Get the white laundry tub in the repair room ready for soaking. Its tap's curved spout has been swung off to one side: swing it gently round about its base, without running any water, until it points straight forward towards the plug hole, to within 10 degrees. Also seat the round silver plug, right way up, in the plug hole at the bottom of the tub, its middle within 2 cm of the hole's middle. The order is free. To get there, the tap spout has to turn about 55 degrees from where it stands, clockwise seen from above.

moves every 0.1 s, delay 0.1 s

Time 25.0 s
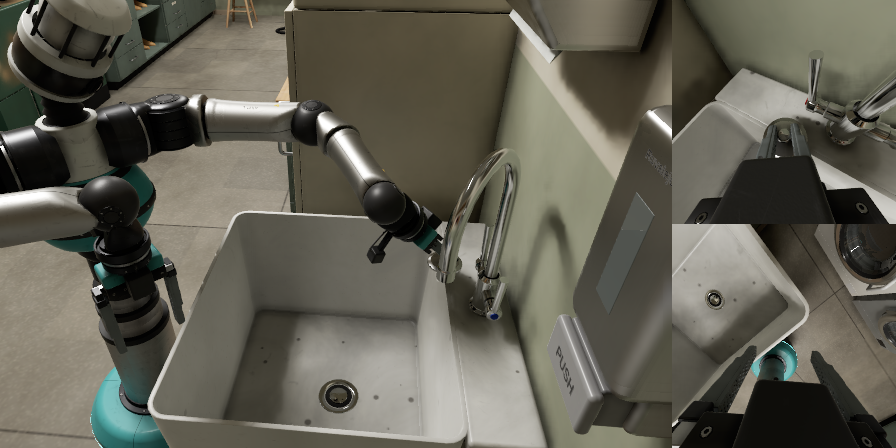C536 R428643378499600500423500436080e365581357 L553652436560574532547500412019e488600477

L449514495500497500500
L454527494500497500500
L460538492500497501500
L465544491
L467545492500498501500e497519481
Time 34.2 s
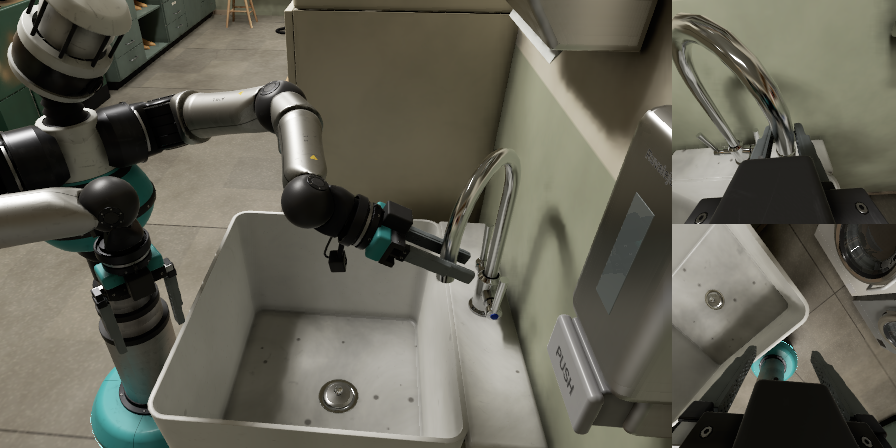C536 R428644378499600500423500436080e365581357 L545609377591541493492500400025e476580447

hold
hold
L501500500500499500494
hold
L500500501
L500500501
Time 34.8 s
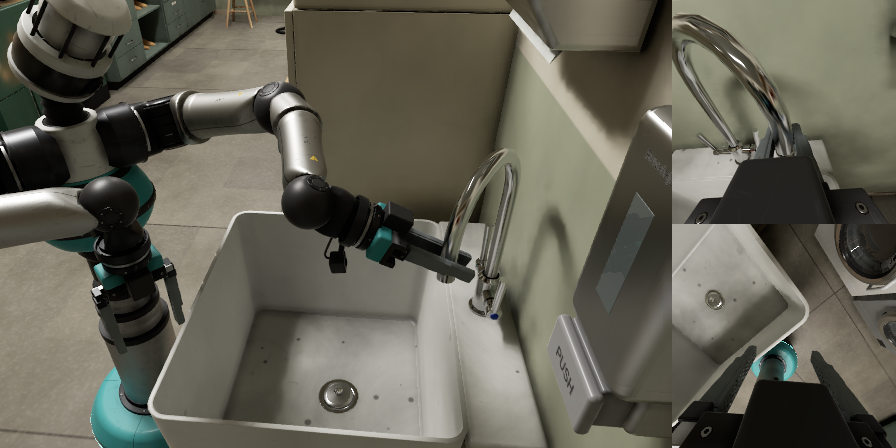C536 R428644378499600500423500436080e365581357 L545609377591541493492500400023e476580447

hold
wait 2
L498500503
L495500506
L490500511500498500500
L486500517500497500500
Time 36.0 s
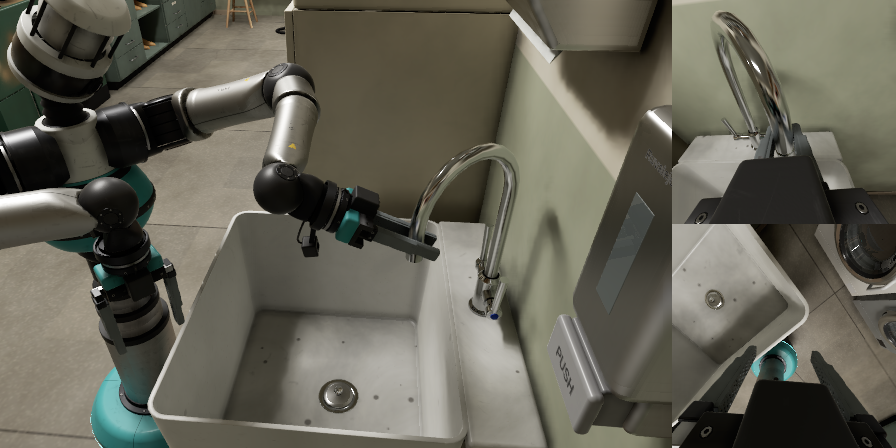C536 R428644378499600501423500436080e365581357 L535609390591541497497500400023e479576457

L490500530500495500500
L492500530500495500500
L494500531500495501500e503496519
L495500531500495501500
L497500531500495500500
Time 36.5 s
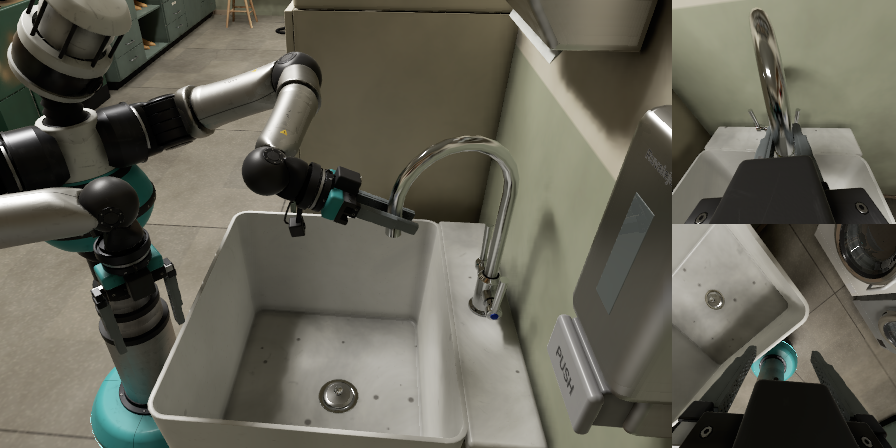C536 R428644378499600501423500436080e365581357 L529609406591541504504500400023e482575468

L499499528500496500500
L500499525500496500500
L500499518500497500506
L500500511500498500505
L500500505
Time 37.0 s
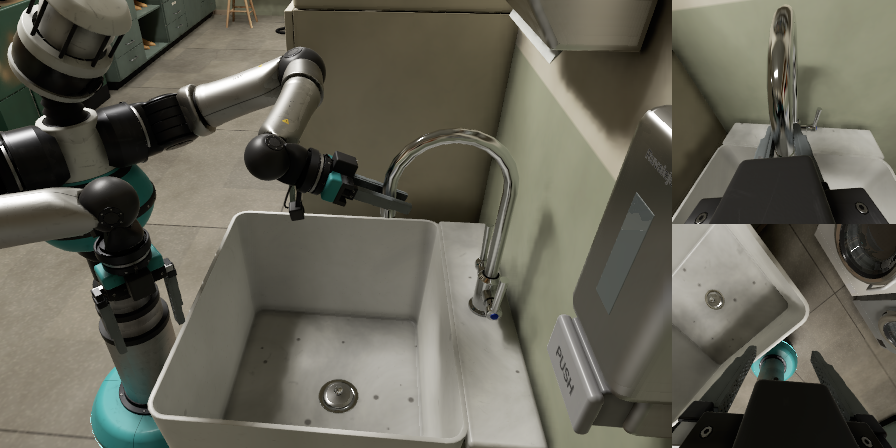C536 R428644378499600500423500436080e365581357 L529609418591541509510500400023e484575478

hold
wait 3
L500500501500499500523
hold
L500500500
hold
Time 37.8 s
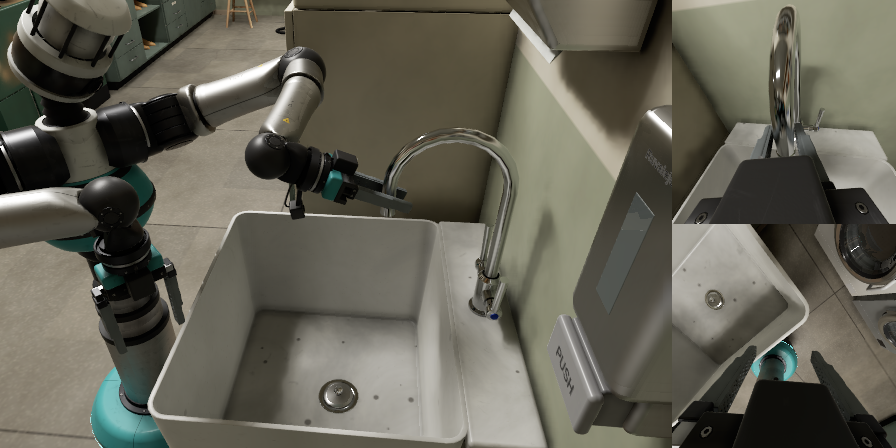C536 R428644378499600500423500436080e365581357 L529609419591541510511500401034e484575479

hold
hold
L497498499500500500504
L491496499
L481491498500501500514e496491496
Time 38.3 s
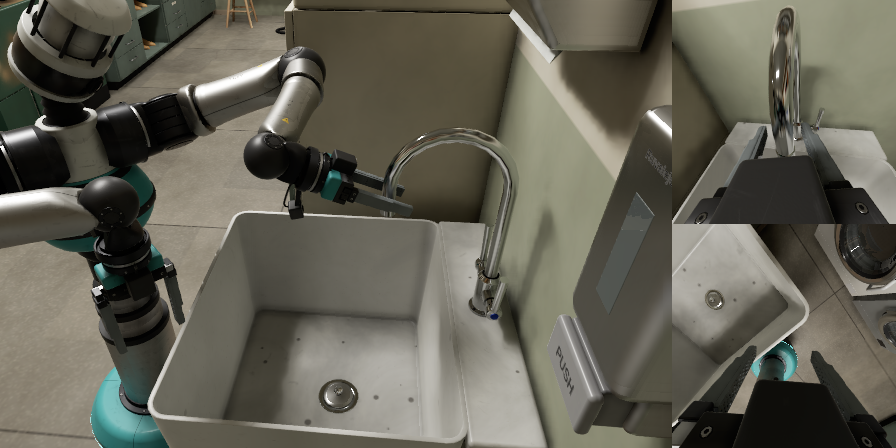C536 R428644378499600500423500436080e365581357 L528609419591541510511500401050e484575479

L469486496e494487492
L461482495500500500517e490480488
L459482495e483470486
L465484497500499500508e480467488
L477489498e483475492
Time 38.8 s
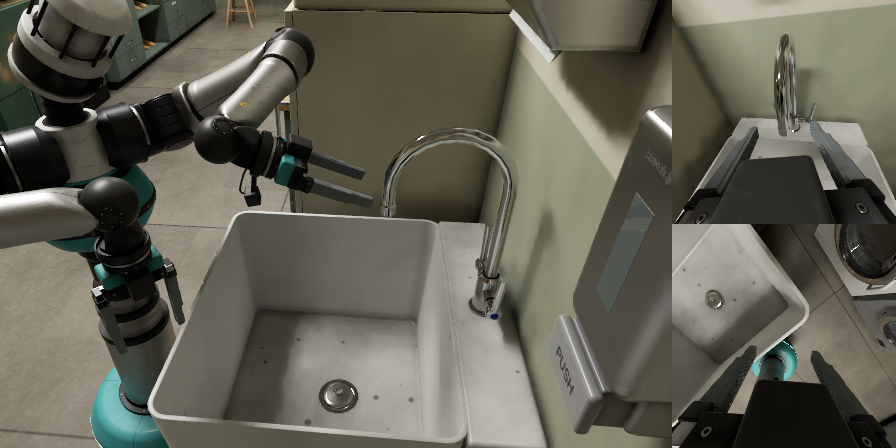C536 R428644378499600500423500436080e365581357 L510601417591540509510500400080e479566474

L488494499e489485496
hold
L499500500
hold
hold
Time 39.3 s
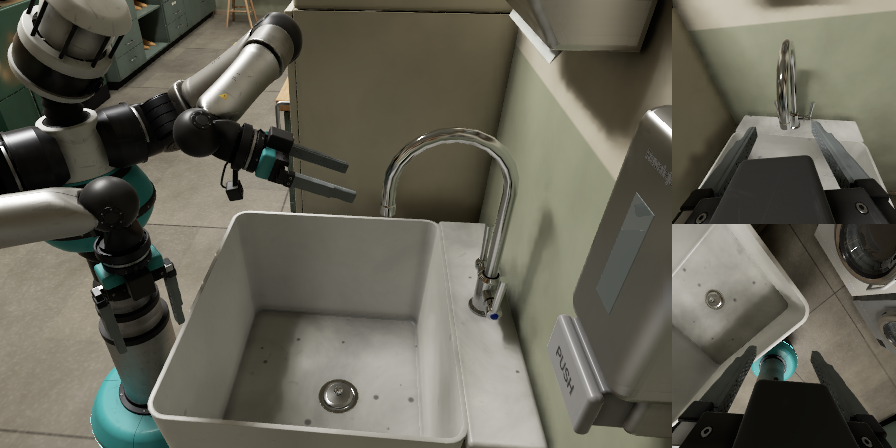C536 R428644378499600500423500436080e365581357 L505598417591541510511500401080e474559472

hold
hold
hold
hold
hold
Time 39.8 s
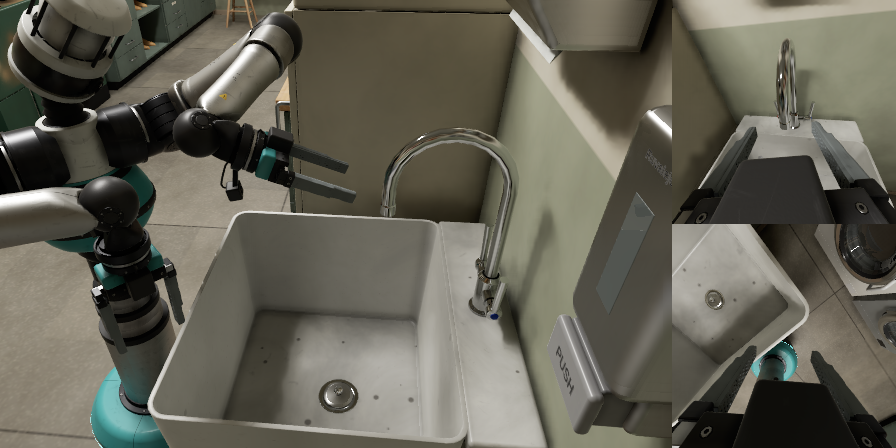C536 R428644378499600500423500436080e365581357 L505598416591541510511500401080e474559472

done
